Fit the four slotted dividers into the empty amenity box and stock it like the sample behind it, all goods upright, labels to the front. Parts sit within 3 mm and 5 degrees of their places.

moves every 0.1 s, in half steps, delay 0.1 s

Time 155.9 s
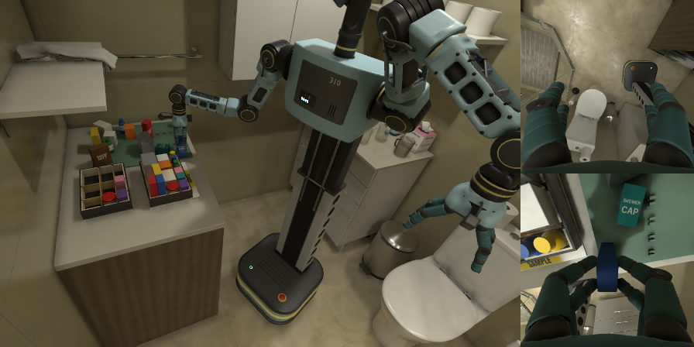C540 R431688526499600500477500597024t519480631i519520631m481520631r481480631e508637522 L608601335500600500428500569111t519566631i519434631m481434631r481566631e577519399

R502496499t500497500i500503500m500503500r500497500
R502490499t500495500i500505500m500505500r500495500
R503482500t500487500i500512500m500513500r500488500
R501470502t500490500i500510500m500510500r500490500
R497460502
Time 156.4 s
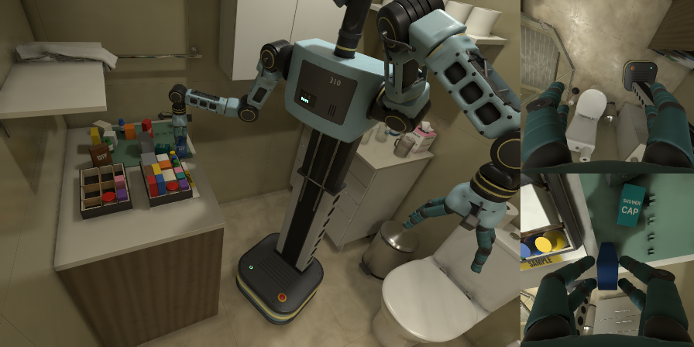C540 R431687526499600500477500597040t519471631i519528631m481528631r481472631e508637523 L608601335500600500428500569111t519566631i519434631m481434631r481566631e577519399

R475458506
R446464511
R412478516499502498500
R393494521
R398514521500504500500
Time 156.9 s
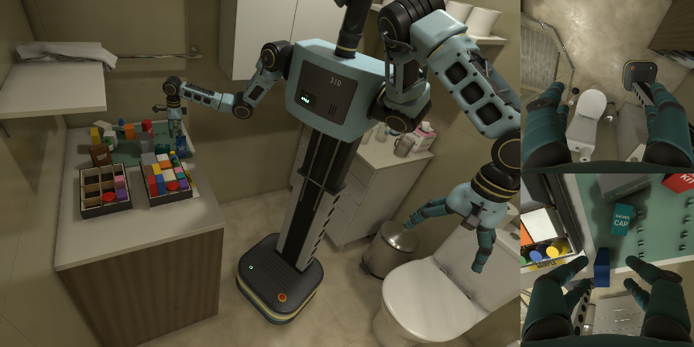C540 R420680528500600500477500597049t519467631i519533631m481533631r481468631e494631523 L609601335500600500428500569111t519566631i519434631m481434631r481566631e577519399

R420532517
R454540509
R481536504
R498522501
hold
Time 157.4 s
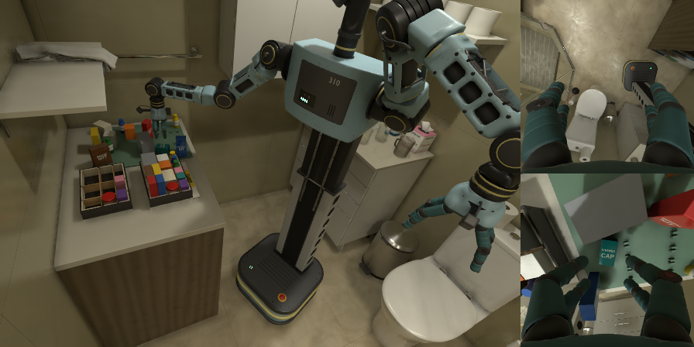C540 R407687531501600500479501598049t519467631i519533631m481533631r481468631e482624521 L608601335500600500428500569111t519566631i519434631m481434631r481566631e577519399

hold
hold
hold
hold
hold
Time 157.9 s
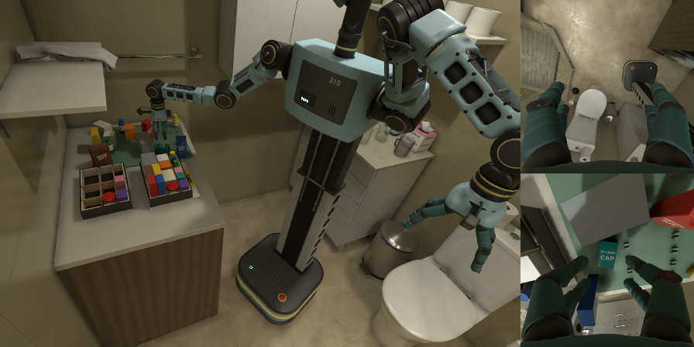C540 R407688531500600500478500598049t519467631i519533631m481533631r481468631e483624521 L608601335500600500428500569111t519566631i519434631m481434631r481566631e577519399

hold
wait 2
R503514500
R503528500
R503544500
R503550500
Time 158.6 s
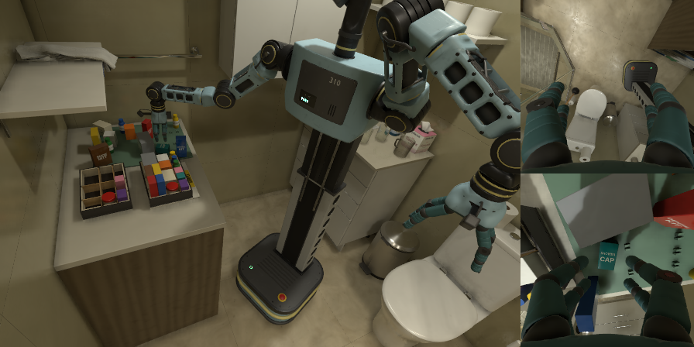C540 R407692531500600500478500598049t519467631i519533631m481533631r481468631e482623520 L608601335500600500428500569111t519566631i519434631m481434631r481566631e577519399

R503550500
R503548500
R503544500
R503540500
R503532500
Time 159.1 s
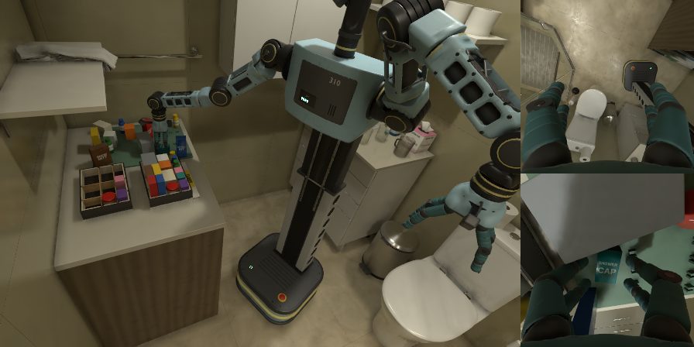C540 R407703531500600500478500598049t519467631i519533631m481533631r481468631e477620518 L608601335500600500428500569111t519566631i519434631m481434631r481566631e577519399

R503526500
R503516500
hold
hold
hold
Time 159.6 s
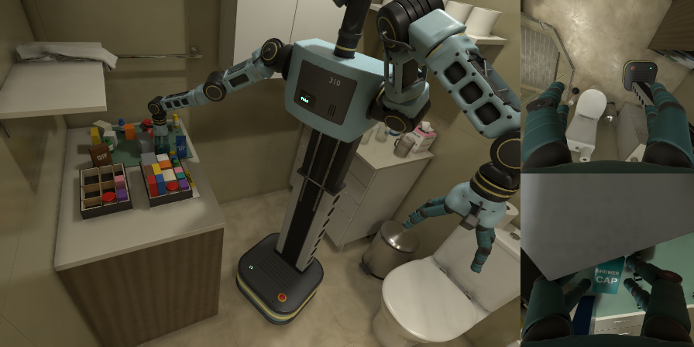C540 R407707531500600500478500598049t519467631i519533631m481533631r481468631e473615517 L608601335500600500428500569111t519566631i519434631m481434631r481566631e577519399

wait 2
Rt500505500i500495500m500495500r500505500
hold
Rt500505500i500495500r500505500
Rt500505500i500495500m500495500r500505500
Rt500505500i500495500m500495500r500505500
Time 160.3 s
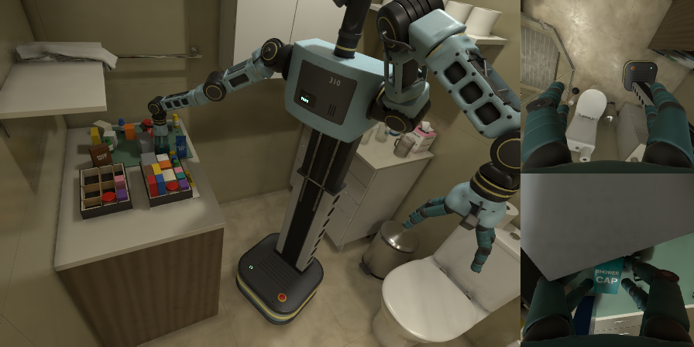C540 R407707531500600500478500598039t519473631i519528631m481528631r481472631e473615517 L608601335500600500428500569111t519566631i519434631m481434631r481566631e577519399

Rt500505500i500495500m500495500r500505500
Rt500505500i500495500m500495500r500505500
Rt500501500i500497500m500498500r500502500
Rt500504499i500492498m500493498r500507498
Rt500507498i500487496m500488497r500512497
hold
Rt500507498r500511497
R503494500m500490497
R503478500
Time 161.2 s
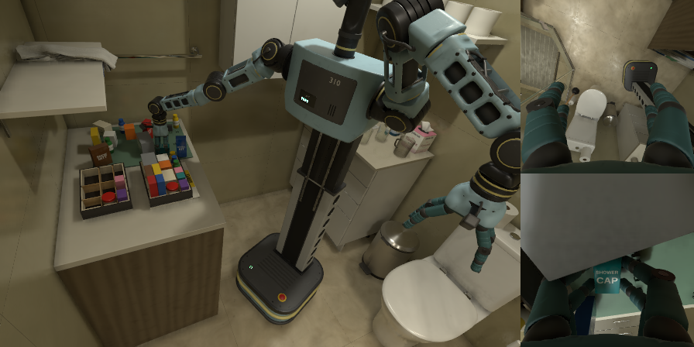C540 R407707531500600500478500598031t519477631i519524631m481523631r481476631e473615517 L608601335500600500428500569111t519566631i519434631m481434631r481566631e577519399

R503458500
R504432499
R504412499500502500500
R506400501
R504396499500500500500
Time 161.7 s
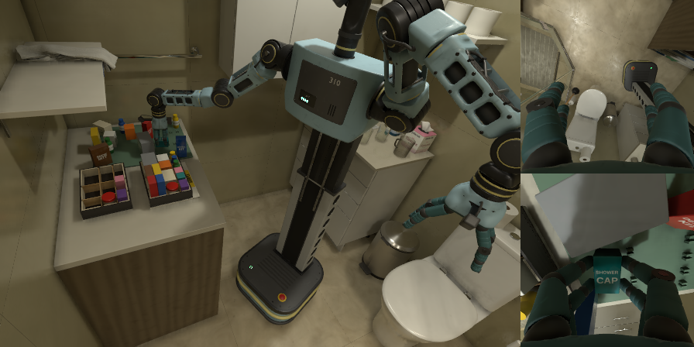C540 R407693531499600500479500598031t519477631i519524631m481523631r481476631e482623520 L608601335500600500428500569111t519566631i519434631m481434631r481566631e577519399

R511396492499494506500
R521402484497488510500
R537428472493480520500
R550456463489470528500e589550515
R560480457486464535500
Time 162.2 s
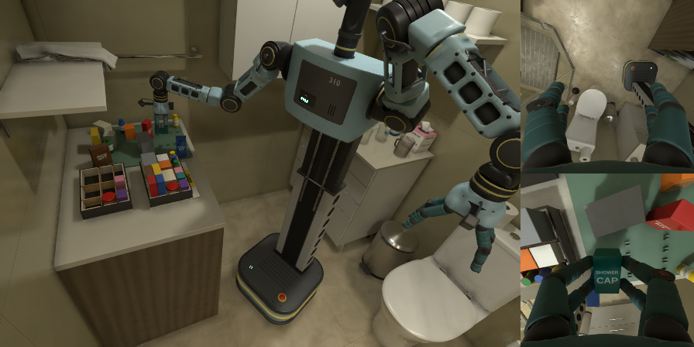C540 R411675527489599496469500595031t519477631i519524631m481523631r481476631e493631523 L608601335500600500428500569111t519566631i519434631m481434631r481566631e577519399

R564488455485462536500
R562492456482462536500
R561492454479462536500
R559494455477462532500
R559494455475462534500
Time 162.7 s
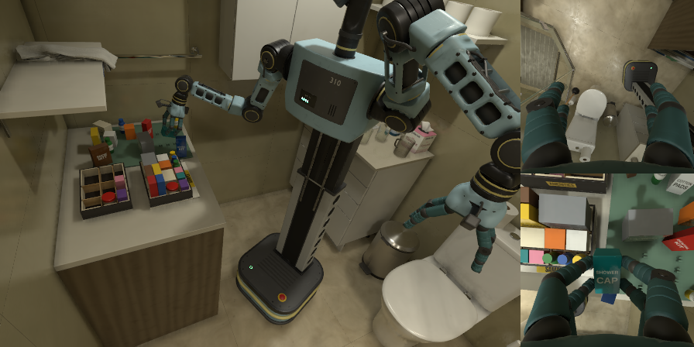C540 R422673518468593480446499584031t519477631i519524631m481523631r481476631e512638524 L608601335500600500428500569111t519566631i519434631m481434631r481566631e577519399

R559498455473462530500
R559502455473462530500
R558510457470462527500
R558516457468462527500
R555524456466464525500
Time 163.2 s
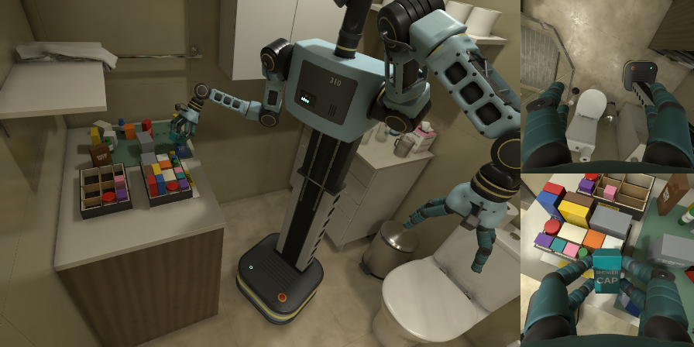C540 R436674506458576449423500563031t519477631i519524631m481523631r481476631e534640521 L608601335500600500428500569111t519566631i519434631m481434631r481566631e577519399

R555530456465464524500
R555536456466462521500
R556540458464462519500
R555542456463462518500
R555542456462462516500
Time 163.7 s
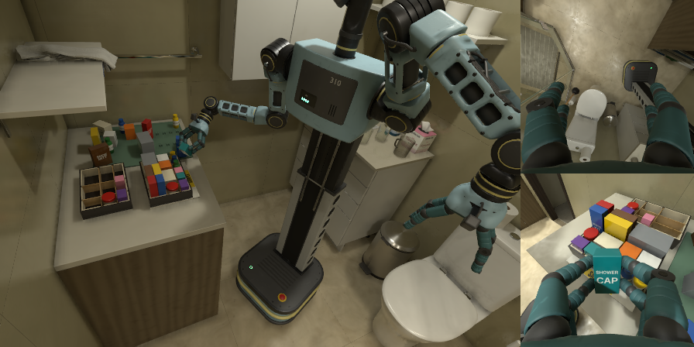C540 R446680497465555424409500542031t519477631i519524631m481523631r481476631e539640519 L608601335500600500428500569111t519566631i519434631m481434631r481566631e577519399

R554542455461462512500
R554544455460462510500
R550550457463464508500
R546556461465466506500
R536564471475474504500
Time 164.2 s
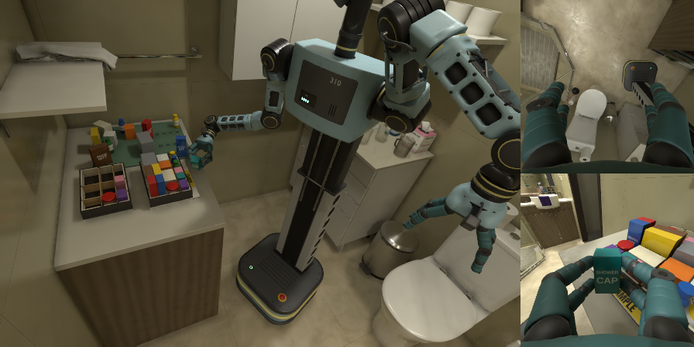C540 R459691485487525404401500513031t519477631i519524631m481523631r481476631e530641519 L608601335500600500428500569111t519566631i519434631m481434631r481566631e577519399

R524570482484482502500
R514564492493492500500
R509548498
R506528501
hold
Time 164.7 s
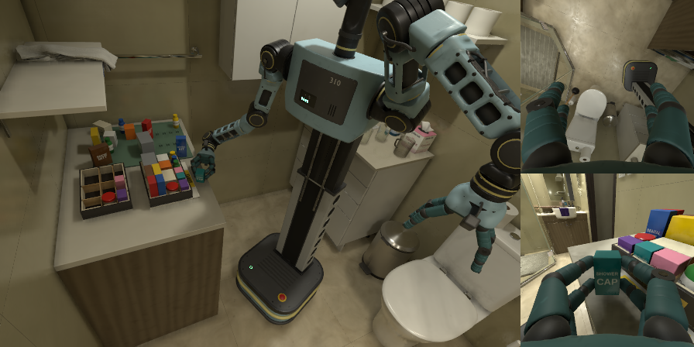C540 R462703483494516402400500506031t519477631i519524631m481523631r481476631e517640519 L608601335500600500428500569111t519566631i519434631m481434631r481566631e577519399

hold
hold
hold
R500506500
R501510502
R501514502
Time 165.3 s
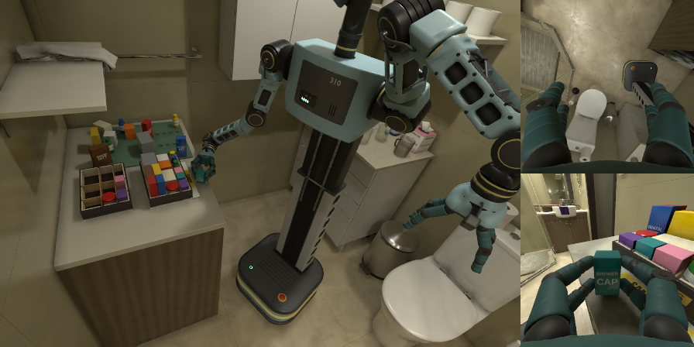C540 R462704483494517402400500506031t519477631i519524631m481523631r481476631e516640519 L608601335500600500428500569111t519566631i519434631m481434631r481566631e577519399

R501514502
hold
hold
hold
hold
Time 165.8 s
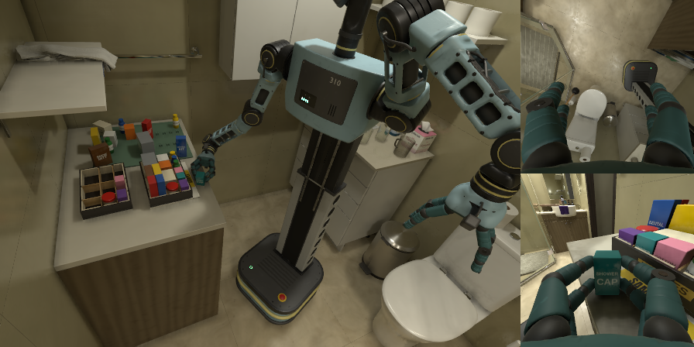C540 R462706483494517402400500506031t519477631i519524631m481523631r481476631e512640519 L608601335500600500428500569111t519566631i519434631m481434631r481566631e577519399

hold
hold
R501500502
hold
R501500502
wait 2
Rt500505499i500492498m500492498r500509498
Rt500502499i500497499m500497499r500503499
Rt500499500i500501500m500501500r500499500
Rt500497500i500503500m500503500r500497500
Rt500495500i500505500m500505500r500495500
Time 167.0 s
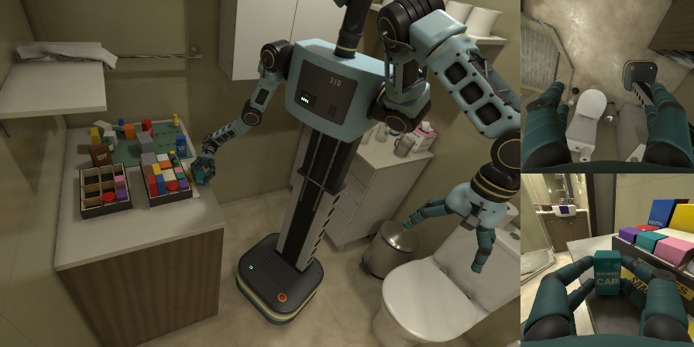C540 R462706483494517402400500506033t519476631i519525631m481525631r481475631e512640519 L608601335500600500428500569111t519566631i519434631m481434631r481566631e577519399

Rt500490500i500510500m500510500r500490500
Rt500492500i500507500m500507500r500492500
Rt500495500r500495500
hold
hold
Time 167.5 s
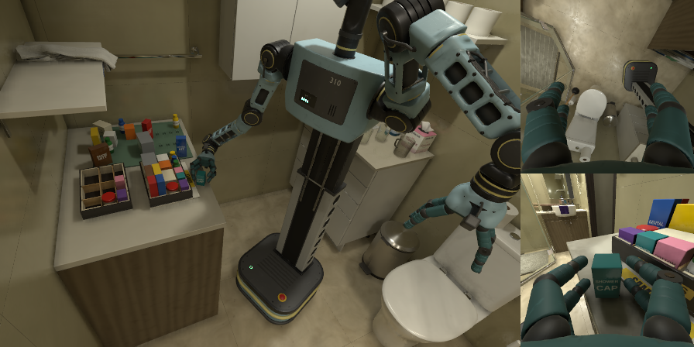C540 R462706483494517402400500506051t519466631i519533631m481533631r481467631e512640519 L608601335500600500428500569111t519566631i519434631m481434631r481566631e577519399

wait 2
R501496502
R501482502
R503462500
R504430499503498500500
R506408501506496501500
R510410500517490500500
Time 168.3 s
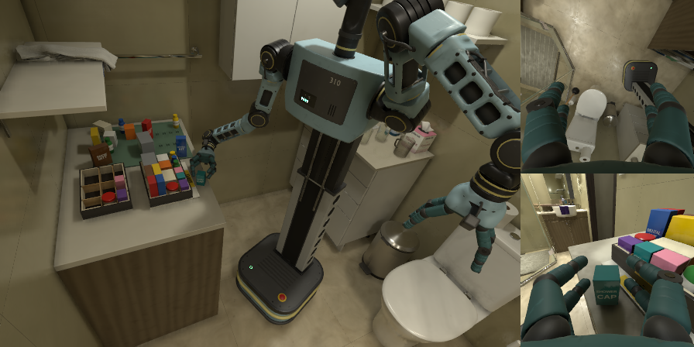C540 R462697483495519402400500505051t519466631i519533631m481533631r481467631e524641519 L608601335500600500428500569111t519566631i519434631m481434631r481566631e577519399

R514428499527484500500
R516454498536478501500
R517470500537476502500
R517480500538476504500
R519484498539476506500
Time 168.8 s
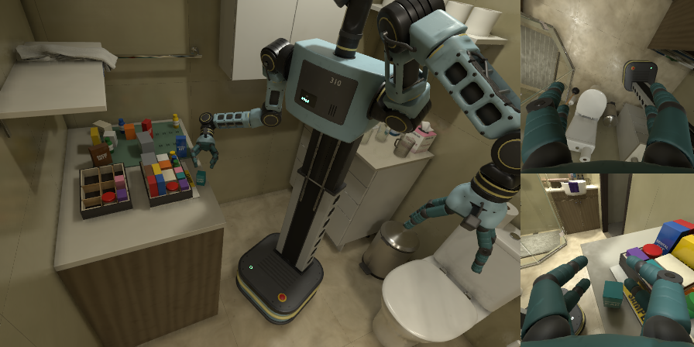C540 R465687483507541409400500492051t519466631i519533631m481533631r481467631e532640522 L608601335500600500428500569111t519566631i519434631m481434631r481566631e577519399

R519484498539476506500
R519484498540476507500
R519484498542476509500
R519486498540476510500e500492517
R519486498540476513500
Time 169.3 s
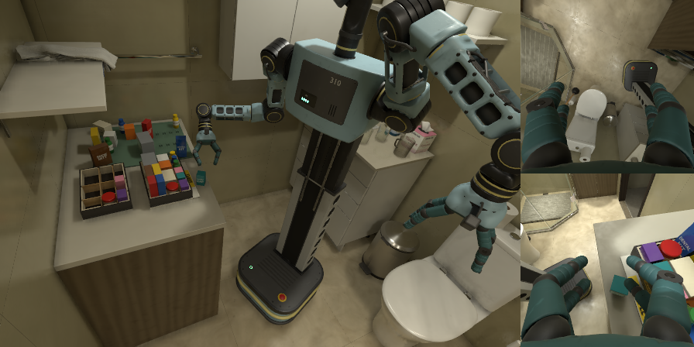C540 R469685483520569431404500472051t519466631i519533631m481533631r481467631e534637529 L608601335500600500428500569111t519566631i519434631m481434631r481566631e577519399

R519486498538476514500
R520486497539476516500
R520486497538476517500
R522486499538476517500
R520486497536476518500
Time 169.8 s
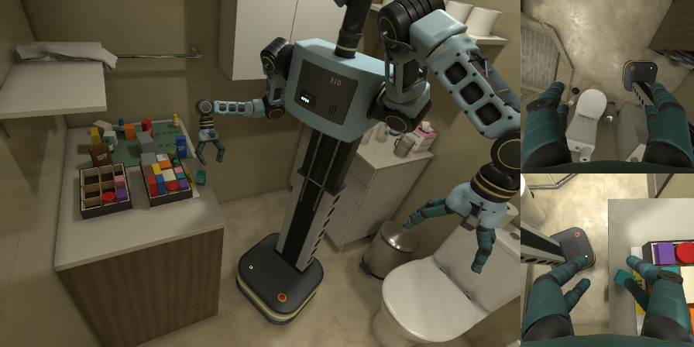C540 R473682483521587455410499457051t519466631i519533631m481533631r481467631e534636532 L608601335500600500428500569111t519566631i519434631m481434631r481566631e577519399

R520486497537476520500
R522486496536476521500
R523486498534476522500
R522488499532476523500
R519488498528478521500
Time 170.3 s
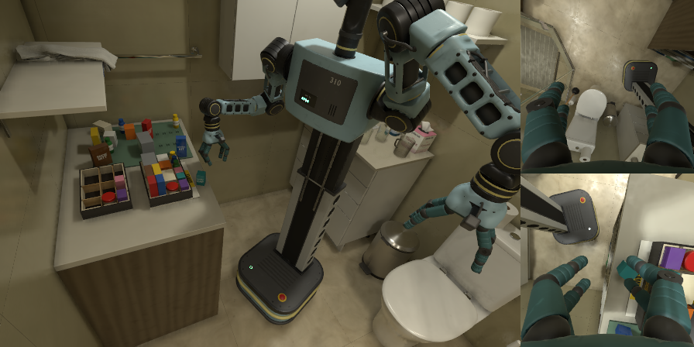C540 R478680483510599486420500440051t519466631i519533631m481533631r481467631e532633538 L608601335500600500428500569111t519566631i519434631m481434631r481566631e577519399

R516490498524482519500
R514494499516486515500
R510496500510490510500
hold
hold
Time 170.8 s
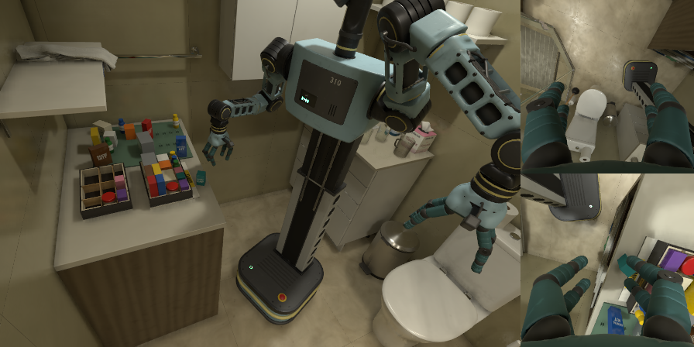C540 R480678482500600500427500432051t519466631i519533631m481533631r481467631e530632540 L608601335500600500428500569111t519566631i519434631m481434631r481566631e577519399

R501498502501500502500
hold
hold
hold
hold
B498496506
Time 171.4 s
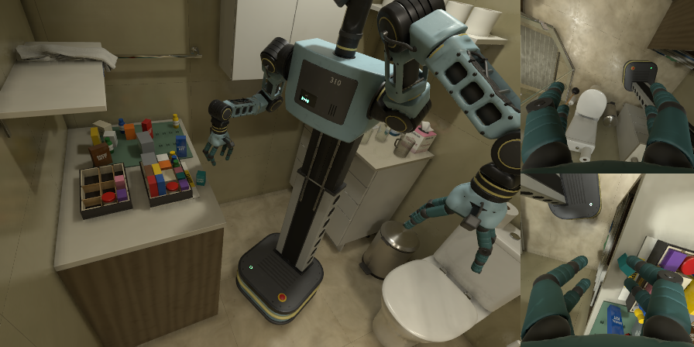C540 R480678483500600500427500432051t519466631i519533631m481533631r481467631e530632540 L608601335500600500428500569111t519566631i519434631m481434631r481566631e577519399

B494488516
B490478529
B486469541
B482461551
R497502507499500498500 B479454560
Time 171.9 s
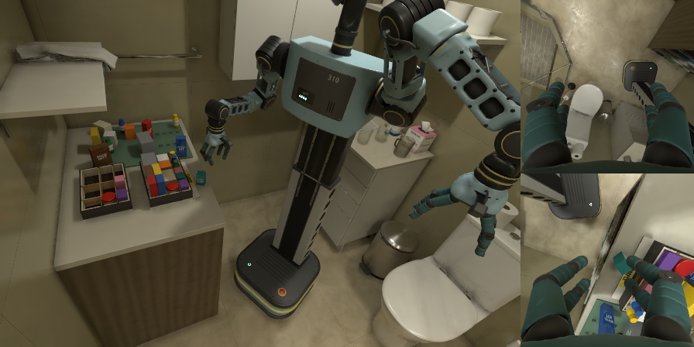C540 R476678483499600500433500426051t519466631i519533631m481533631r481467631e522632544 L618602348500600500422500562111t519566631i519434631m481434631r481566631e579519407

B477448568
B476443575
B475440579
B475438581
B475437581
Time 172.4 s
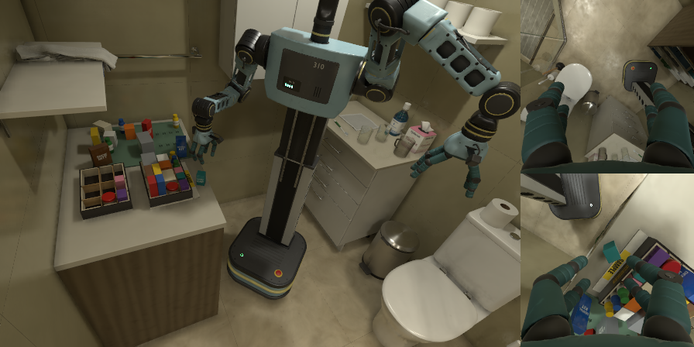C540 R462678483500600500457500410051t519466631i519533631m481533631r481467631e486632555 L636601394500600500407500537111t519566631i519434631m481434631r481566631e583519442

B475438580
B475442577
B477446571
B479451564
B482457556
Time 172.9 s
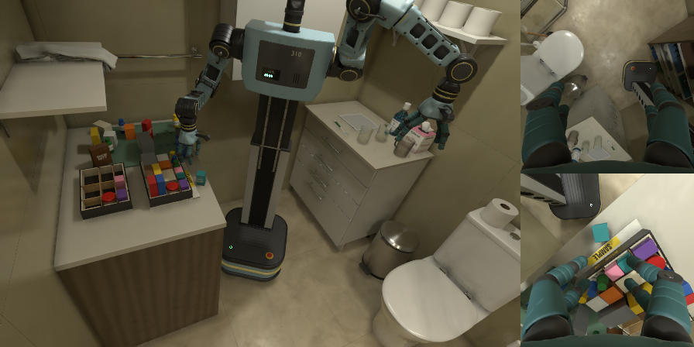C540 R449678480500600500483500401051t519466631i519533631m481533631r481467631e453632555 L640601441500600500401500511111t519566631i519434631m481434631r481566631e576519472

R502500498 B485465546
B488474535
B491483523
B496492511
hold
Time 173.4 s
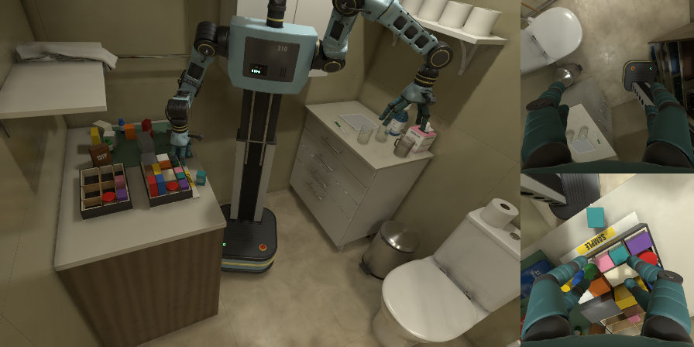C540 R443678477500600500494500400051t519466631i519533631m481533631r481467631e440632552 L638601460500600500400500500111t519566631i519434631m481434631r481566631e572519484

hold
hold
hold
hold
hold
